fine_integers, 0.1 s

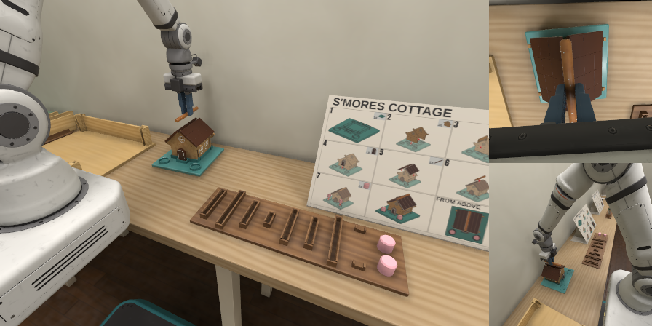R 532 -10 175, 0 0 -100, 6 -100 0, 12. Camera -109 -502 448, 78 35 -52, 40 -92 -1
53248,-999,17450,-31399,-908,-18,1209

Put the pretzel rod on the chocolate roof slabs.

53397,-516,16827,-31399,-907,-15,999
